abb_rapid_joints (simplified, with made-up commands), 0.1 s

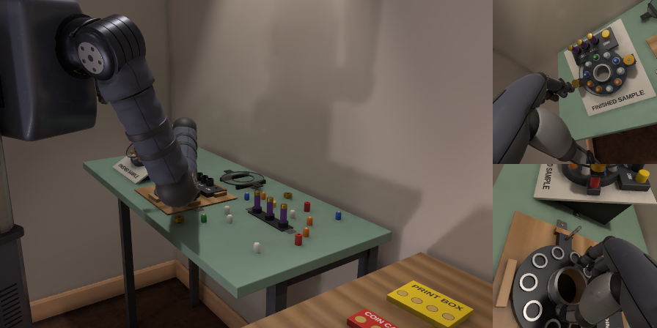R joints 18 12 -34 97 26 -69 -9, 497 -21 45, 0 0 -100, 71 71 0, 33, tips 16 12 124, 15 77 125, 6 45 62, -10 43 56, -22 41 51. L joints 38 80 -37 128 63 -65 38, 461 315 273, 1 0 -100, -99 17 -1, 96, tips 15 12 123, 21 -106 124, 4 -106 125, -13 -107 122, -28 -104 102. Torso joints 780. Base. Camera -576 -920 526, 82 49 -29, 52 -86 1
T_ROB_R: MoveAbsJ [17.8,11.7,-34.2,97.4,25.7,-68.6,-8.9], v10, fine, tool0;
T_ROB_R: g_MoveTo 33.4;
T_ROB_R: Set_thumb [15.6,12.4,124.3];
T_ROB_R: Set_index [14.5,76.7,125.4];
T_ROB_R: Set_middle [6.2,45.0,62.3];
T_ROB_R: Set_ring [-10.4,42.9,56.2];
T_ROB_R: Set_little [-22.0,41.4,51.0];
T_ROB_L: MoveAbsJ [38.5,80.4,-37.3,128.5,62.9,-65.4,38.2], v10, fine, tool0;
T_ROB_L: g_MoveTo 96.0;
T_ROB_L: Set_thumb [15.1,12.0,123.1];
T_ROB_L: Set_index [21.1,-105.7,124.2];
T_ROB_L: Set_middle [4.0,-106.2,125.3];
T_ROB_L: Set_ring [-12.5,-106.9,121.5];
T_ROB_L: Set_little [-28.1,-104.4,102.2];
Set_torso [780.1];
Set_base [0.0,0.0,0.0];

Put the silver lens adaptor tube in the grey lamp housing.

T_ROB_R: MoveAbsJ [17.7,11.7,-34.3,97.2,25.7,-68.2,-9.1], v30, fine, tool0;
T_ROB_R: g_MoveTo 18.2;
T_ROB_R: Set_thumb [16.2,30.4,121.6];
T_ROB_R: Set_index [17.3,58.0,121.5];
T_ROB_R: Set_middle [6.2,44.2,63.0];
T_ROB_R: Set_ring [-10.7,42.4,55.7];
T_ROB_R: Set_little [-21.3,40.7,51.1];
